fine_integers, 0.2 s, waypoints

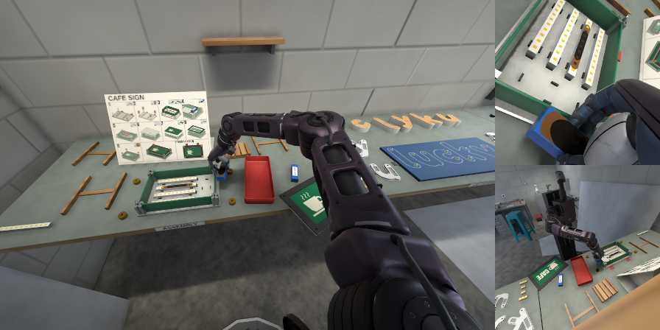R 590 -177 895, -13 -19 -97, 56 80 -23, 23, tips 13 22 104, 20 57 105, 5 57 104, -9 35 47, -18 35 43. Base. Head -28 42. Camera 126 -41 1350, 66 -34 -67, -47 -89 0
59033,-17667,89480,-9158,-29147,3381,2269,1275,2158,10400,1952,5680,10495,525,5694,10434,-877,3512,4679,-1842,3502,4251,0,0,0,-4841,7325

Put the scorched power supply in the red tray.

59133,-24300,89063,-12416,-27748,2945,787,1553,4892,9371,1771,4346,10068,501,4561,9995,-896,3530,4664,-1807,3503,4241,-1,0,1,-4833,7328
